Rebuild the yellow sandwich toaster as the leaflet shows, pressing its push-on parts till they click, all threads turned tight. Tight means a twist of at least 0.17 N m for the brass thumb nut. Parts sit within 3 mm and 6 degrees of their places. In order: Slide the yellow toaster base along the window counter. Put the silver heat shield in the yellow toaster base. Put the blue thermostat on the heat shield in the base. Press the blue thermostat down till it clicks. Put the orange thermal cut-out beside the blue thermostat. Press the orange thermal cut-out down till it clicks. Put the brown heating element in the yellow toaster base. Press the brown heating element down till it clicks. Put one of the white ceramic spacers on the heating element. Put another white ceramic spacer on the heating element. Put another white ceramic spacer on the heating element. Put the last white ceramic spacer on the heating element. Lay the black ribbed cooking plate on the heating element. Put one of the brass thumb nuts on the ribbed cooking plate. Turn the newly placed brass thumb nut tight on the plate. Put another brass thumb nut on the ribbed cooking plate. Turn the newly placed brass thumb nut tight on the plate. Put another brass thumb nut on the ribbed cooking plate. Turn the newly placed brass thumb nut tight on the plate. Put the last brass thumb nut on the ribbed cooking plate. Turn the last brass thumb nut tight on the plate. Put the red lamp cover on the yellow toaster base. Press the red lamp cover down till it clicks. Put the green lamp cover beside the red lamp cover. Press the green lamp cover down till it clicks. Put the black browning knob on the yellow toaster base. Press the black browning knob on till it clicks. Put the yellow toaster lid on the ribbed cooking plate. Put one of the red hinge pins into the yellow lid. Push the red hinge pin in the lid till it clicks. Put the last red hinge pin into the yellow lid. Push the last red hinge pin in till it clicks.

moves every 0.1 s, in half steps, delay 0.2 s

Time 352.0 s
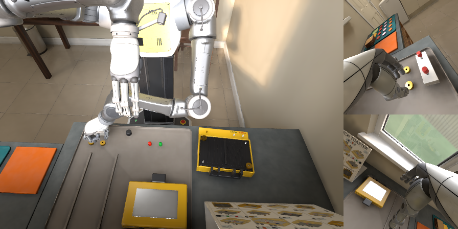C550 R476598350500600500497500400104t509490633i525612635m507613635r489613631e391553383 L419696378500600500598500520033t515474634i526425635m507425635r489457571e527665402

L502530502
L502524502
L500512502
hold
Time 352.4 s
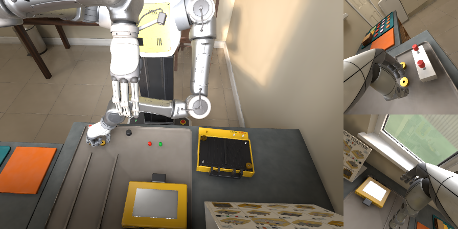C550 R477598350500600500497500400104t509490633i525612635m507613635r489613631e391553383 L419702378500600500598500520033t515474634i526425635m507425635r489457571e527667404

hold
Lt500497500i500501500m500502500
Lt501494500i500504500m500505500
Lm500505500
Lt501495500i500504500m500505500
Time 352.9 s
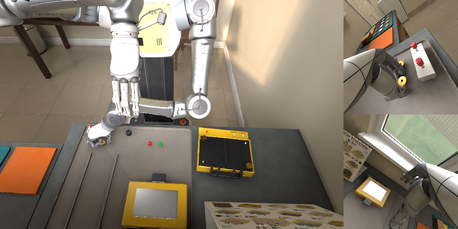C550 R477598350500600500497500400104t509490633i525612635m507613635r489613631e391553383 L419704378500600500598500520033t515474634i526425635m507425635r489457571e527667404

Lt501496500i500504500m500505500
Lt501496500i500504500m500505500
Lt500498500i500504500m500503500
Lt500500499i500504500m500500499
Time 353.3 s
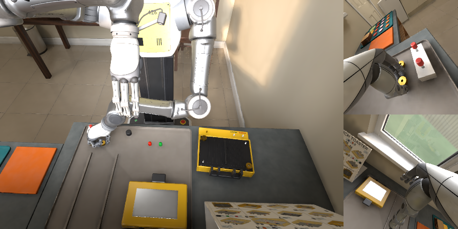C550 R477598350500600500497500400104t509490633i525612635m507613635r489613631e391553383 L419704378500600500598500520021t515468634i526430635m507432636r489457571e527667404

Li500504500
Lt501496499i499500500m500503499
Lt501490498i499501499m500505499r500500499
Lt501490498r500500497
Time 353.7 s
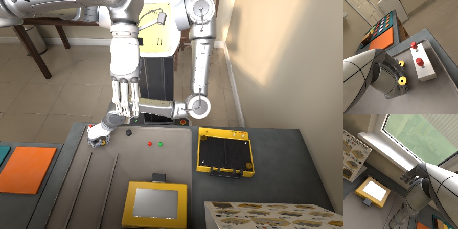C550 R476598350500600500497500400104t509490633i525612635m507613635r489613631e391553383 L419704378500600500598500520020t515469634i526434635m507432635r489457571e527667404

L502496502t501491498i500503499
L502482502t501491498i499504499m500505498r500500497
L500466500t501491498m500506498r500500497
L500458500t501491498r500500497
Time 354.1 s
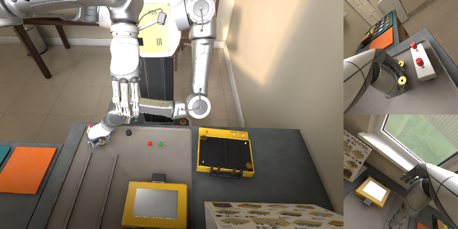C550 R477598350500600500497500400104t509490633i525612635m507613635r489613631e391553383 L419704378500600500598500520017t516467634i526433635m507433636r489457568e528667404

L502460502500502498500t501491498r500499497
L502476502t501491498r500499497
L500490502500500500500t500490498r500499497
Lt500490498r500499497
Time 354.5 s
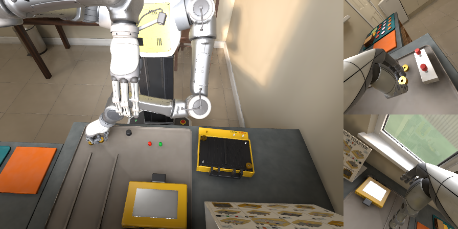C550 R477598350500600500497500400104t509490633i525612635m507613635r489613631e391553383 L419696378501600499598500520017t516467634i525433635m507433636r489456564e527664401

Lt500490497m500506497
L502494502t500490497i500504499m500507497r500499498
L506478501500498500500t500490497r500498499
L514458498500494500500t500489497
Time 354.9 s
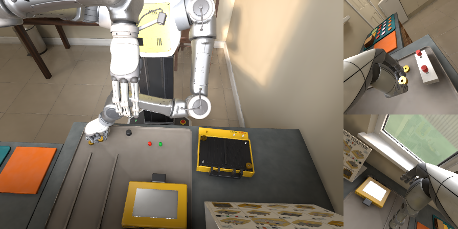C550 R477598350500600500497500400104t509490633i525612635m507613635r489613631e391553383 L419695378500600500598500520017t516466634i525433635m507433636r489455561e527664401

L537442496500486500500t500489497i499504499
L563436497500480500500t500489497
L585446501500474500500t500488497i499505499m499507497
L596460507500470500500t500488497
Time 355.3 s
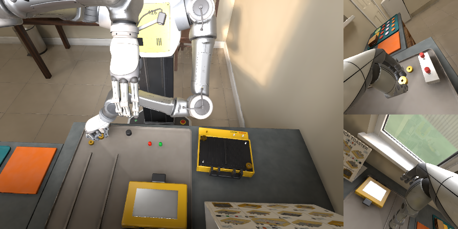C550 R476598350500600500497500400104t509490633i525612635m507613635r489613631e391553383 L425686377500600500596500527017t516466634i526433635m507433635r489453560e532663400

L601476511500468498500t500489497
L603488514500470498500t500489497i499505498
L605496514502470498500t500489497
L605500512502468498500t500489497
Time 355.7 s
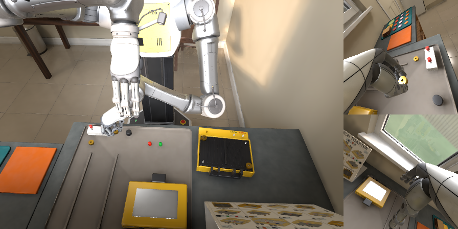C550 R477598350500600500497500400104t509490633i525612635m507613635r489613631e391553383 L443679378500600499589501545016t516466634i526433636m506434635r489453560e543666404

L606500506500468498500t500489497
L605500500500466498500t500489497
L606500494500466498500t500489497
L605500488500464498500t500489497
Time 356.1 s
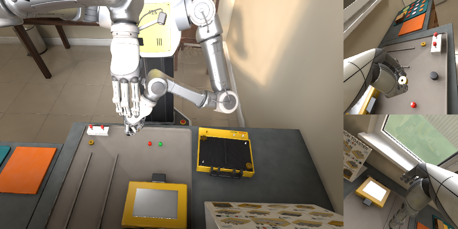C550 R477598350500600500497500400104t509490633i525612635m507613635r489613631e391553383 L465678380499600500577500564016t516466634i526433635m506434635r489453560e560669414

L603500477500464498500t500489497
L598500468501464496500t500489497
L595500462501464496500t500489497
L592500455500462498500t500489497
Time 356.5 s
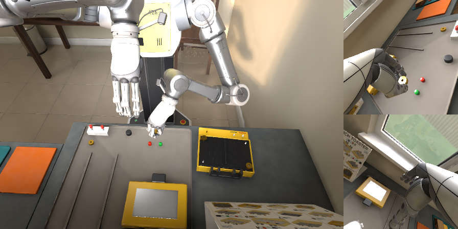C550 R477598350500600500497500400104t509490633i525612635m507613635r489613631e391553383 L488678376499600500557500582016t516466634i526433635m506435635r489453560e575670426

L587500446498462498500t500489497
L586500442498464498500t500489497
L586502440498466498500t499489497
L586506442500468498500t499489497
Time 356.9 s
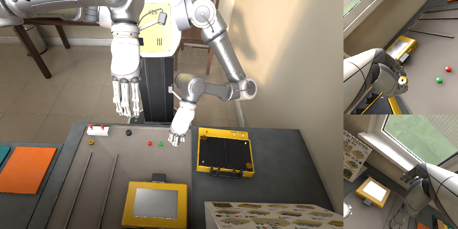C550 R477598350500600500497500400104t509490633i525612635m507613635r489613631e391553383 L508678366500600501533499594016t516466634i526433635m506435635r489453560e583667431

L584516452500474500500t499489497
L578526463498480500500t499489497
L554538480t499489497
L523542493498496498500t499489497
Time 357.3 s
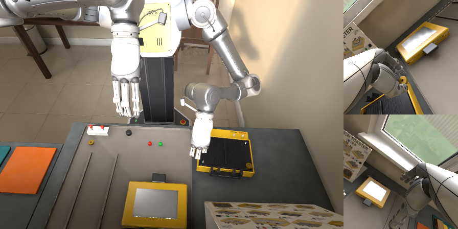C550 R477598350500600500497500400104t509490633i525612635m507613635r489613631e391553383 L526680354500600501511499599016t516466634i526433635m506435635r489453560e588665434

L506528501t499489497
Lt499489497
Lt499489497
Lt499489497
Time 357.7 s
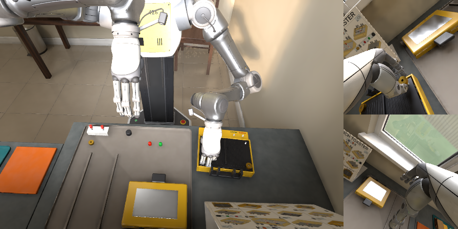C550 R477598350500600500497500400104t509490633i525612635m507613635r489613631e391553383 L533688351500600501506499600016t516466634i526433635m506435635r489453560e590665440

Lt499489497
L498498502t499489497
L496498501t499489497
Lt499489497
Lt499489497
Lt498489497
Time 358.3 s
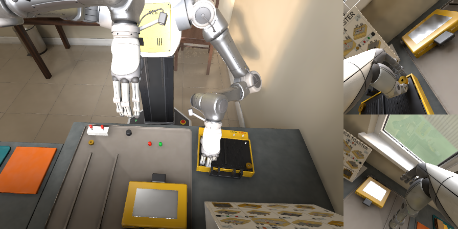C550 R477598350500600500497500400104t509490633i525612635m507613635r489613631e391553383 L533688351500600500506500600016t516466634i526433635m506435635r489453560e590666440

Lt498489497
Lt498489497
L496496501t498489497e490508498
Lt498489497e467528505
Lt498489497e446544512
Lt498489497e437550513
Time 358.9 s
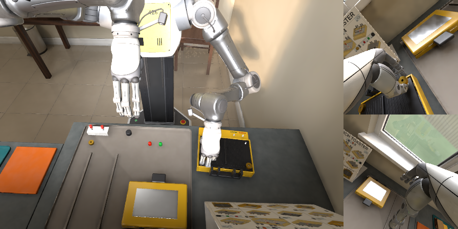C550 R477598350500600500497500400104t509490633i525612635m507613635r489613631e391553383 L533688351500600500506500600016t516466634i526433635m506435635r489453560e589666440

Lt498489497e440542511
Lt498489497
L500498502t498489497
Lt498489497i499506498
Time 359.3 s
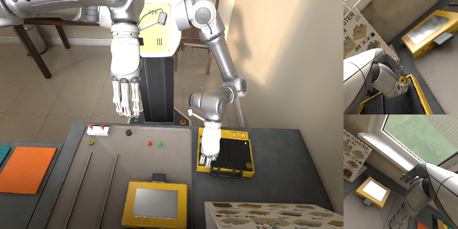C550 R477598350500600500497500400104t509490633i525612635m507613635r489613631e391553383 L533688351500600500506500600016t516466634i526433635m506435635r489453560e577676443

Lt498489497
Lt498489497
Lt498489497
L499500504t498489497
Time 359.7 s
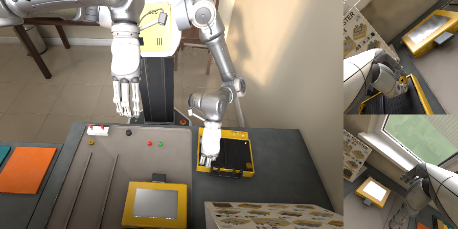C550 R477598350500600500497500400104t509490633i525612635m507613635r489613631e391553383 L533688351500600500506500600016t516466634i526434635m506435635r489453560e576676443

L501504504t498489497
L500504502t498489497
L500504502t498489497
L498504502t497489497
L498504502t497489497
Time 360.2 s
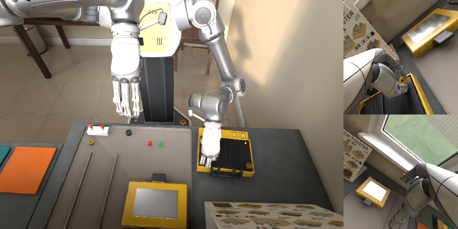C550 R477598350500600500497500400104t509490633i525612635m507613635r489613631e391553383 L533689351500600500506500600016t516466634i526434635m506435635r489453560e576676444

L498502502t497489497
L500504502t497489497
Lt497489497
Lt497489497
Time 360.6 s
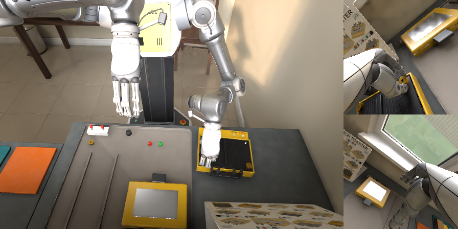C550 R477598350500600500497500400104t509490633i525612635m507613635r489613631e391553383 L533690351500600500506500600016t516466634i526434635m506435635r489453560e576677445

Lt497489497
Lt497489497
L498498502t497490497i498505499m501504499
L498502502t497491498i499504499
L498506502500508500500t497492498m501503499
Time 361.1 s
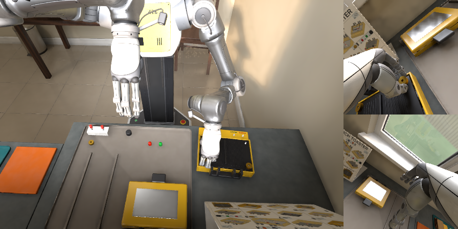C550 R477598350500600500497500400104t509490633i525612635m507613635r489613631e391553383 L533691351500600500506500600016t516466634i526434635m506435635r489453560e576677445

L498506502500548500500t498493498i499504499r500501500
L498502502500592500500t498493498i499503499m500503499r500501501e589438489
L500502502500614500500t498494498
L500502502502618502500t498494498e584408452
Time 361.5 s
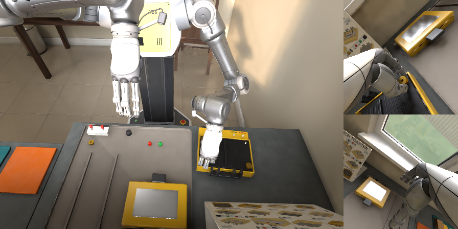C550 R477598350500600500497500400104t509490633i525612635m507613635r489613631e391553383 L533692351501600500530499596016t516466634i526433635m507435635r489453560e580674445

L500502502502618502500t498494498m500502499r500500501
L498500502502618502500t498494498e526426419
L500500502502618502500t498494499r500501501
L498500502502618502500t498494499r500501501
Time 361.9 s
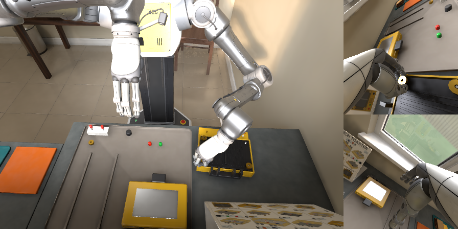C550 R477598350500600500497500400104t509490633i525612635m507613635r489613631e391553383 L533692351502600499596499529017t516467634i526433635m507435635r489454562e599652431

L497498504502618500500t498494499
L497498504502618500500t498495499r500500501
L495500503502620500500t498495499e447444399
L497498504502610500500t499496499i499503499m500502500e460414403
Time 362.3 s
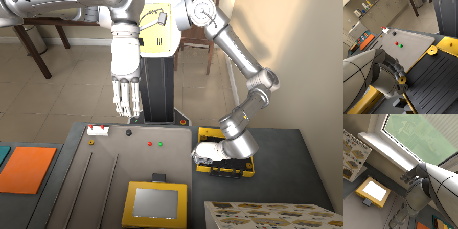C550 R477598350500600500497500400104t509490633i525612635m507613635r489613631e391553383 L533692351500600499589499455017t516467634i526433635m507434635r489455563e595644416

L499492504502568498500t500498499i500501500m500500501e477430436
L501488504502518498500t500499500i500499500m500499500r500500499
L501484504500458500500t500500499i500499500m500499500
L502484502500410500500t500500499i500498500m500499499
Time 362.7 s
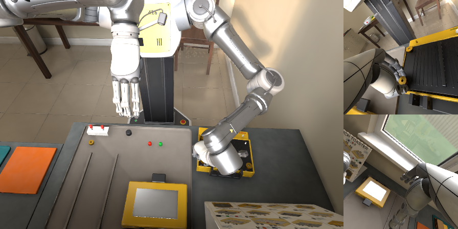C550 R477599349500600500497500400104t509490633i525612635m507613635r489613631e391553383 L533691351500600500546500411019t515468635i526433635m507434635r489455563e587630398

L500488502500388500500t500501500i500498500m500499500
L500494502500382500500t499503500i500496500m500497499
L500498502498384502500i500497500m500496500r500501504
L498498502498384502500m500496500r500501505
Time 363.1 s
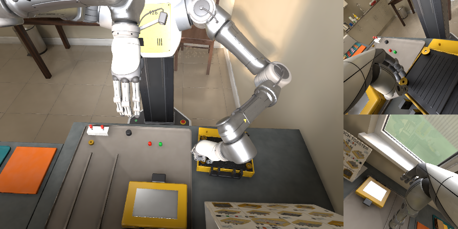C550 R477598350500600500497500400104t509490633i525612635m507613635r489613631e391553383 L533689351501600500594499466022t515469634i526430635m507432635r489455562e600631412

L498496502498384502500r500501506
L497496504498384502500r500501505
L495496503496384501500
L493498503496384501500e467602560
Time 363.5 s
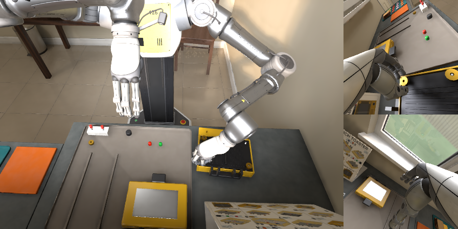C550 R477598350500600500497500400104t509490633i525612635m507613635r489613631e391553383 L534690351502600501588498548026t515471634i526428635m507428635r489456569e610634429

L496502501496384501500r500500501
L498506502496392501500t500499500i500501500m500501500
L498506502496432499500t501496500i500504500m500504500
L496506501
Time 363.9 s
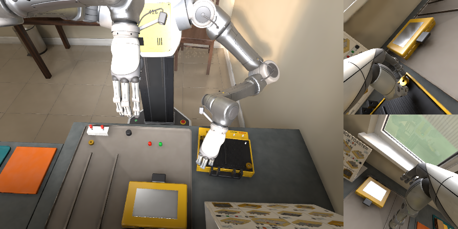C550 R477598350500600500497500400104t509490633i525612635m507613635r489613631e391553383 L533690351500600501525499597026t515471634i526428635m507428635r489457571e599656439

L498506502t501496500i500504500m500504500
L500502502500498500500t500497500i500505500m500504500
Lt500502500i499500500m500504500
L498498502500506500500t500499500i499501500m500499500
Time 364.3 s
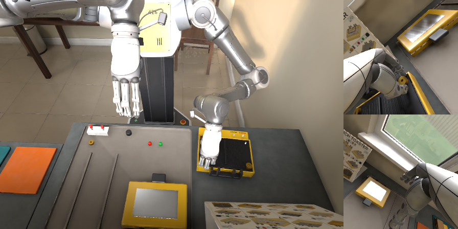C550 R477598350500600500497500400104t509490633i525612635m507613635r489613631e391553383 L533692351500600500514500599019t516467634i526432635m507432635r489457571e596659440

L498498502498546498500t500495499i499503499m500501499r500500498
L498498502500590498500t500495499r500500497
L500498502500612500500t500496499m500502499r500500497
L500498502502614502500t500496499m500503499r500500497e551382447
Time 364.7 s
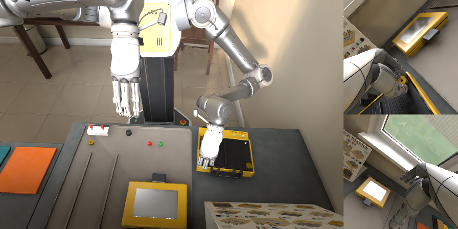C550 R477598350500600500497500400104t509490633i525612635m507613635r489613631e391553383 L533692351502600500545499589018t516467634i526433635m507433635r489457569e603650438

L500496502501614504500t500496499r500499497
L500496500501614504500t500496499i499503499e492436422
L498496502502614502500t500496499r500499498
L498494502502616502500t500496499r500499498
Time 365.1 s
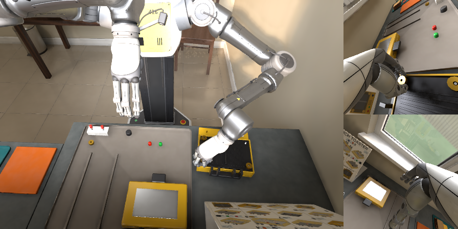C550 R477598350500600500497500400104t509490633i525612635m507613635r489613631e391553383 L533692351501600500593499536017t516466634i526432635m507433635r489456566e610633429

L498494502502616502500
L495496503502616500500
L495496503502616498500
L497494504502608498500t500497500m500502500
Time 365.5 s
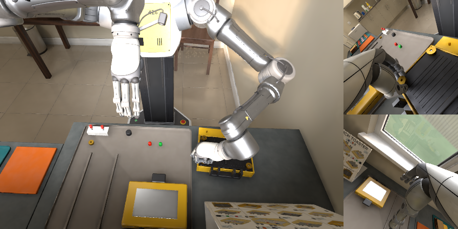C550 R477599350500600500497500400104t509490633i525612635m507613635r489613631e391553383 L533692351499600499583500444018t516466634i525433635m507433635r489455564e597629407

L497492504500568498500t500498500i500501500m500501500
L497490504500518498500t500499500i500499500m500499500
L499486504500458498500t500499499i500498500
L500482502500410498500t500500499i500498500m500498499
